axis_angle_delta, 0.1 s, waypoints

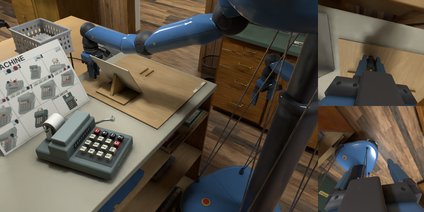R 210 -215 770, 0 0 -100, 0 -100 0, 94. L 636 526 886, 0 0 -100, 46 -89 0, 26. Base. Camera -570 818 1636, 69 -38 -62, -46 -89 3

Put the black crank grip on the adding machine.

right position: 0.0 0.0 0.0; rotation: 0.50 -0.41 -0.76 0.2
left position: 0.0 0.0 2.0; rotation: -0.52 0.85 0.08 0.1; gripper: 0.0
base: 0.0 0.0 0.0
